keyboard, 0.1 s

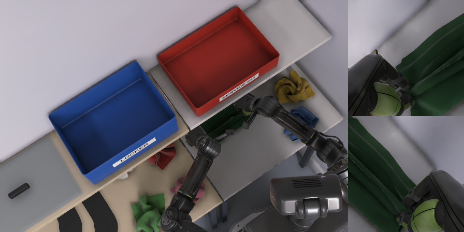R 99 1907 769, 1 100 1, -73 0 68, 0, tips 15 36 124, 21 49 125, 4 46 125, -13 47 121, -28 48 110. L -75 1907 649, 0 100 -1, 52 -1 -85, 0, tips 15 -39 124, 20 -53 126, 4 -51 126, -13 -47 121, -28 -49 109. Base. Camera 1932, -9 92 37, 100 10 0

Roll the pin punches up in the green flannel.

R> d1 r2 s1 L> r1 s1
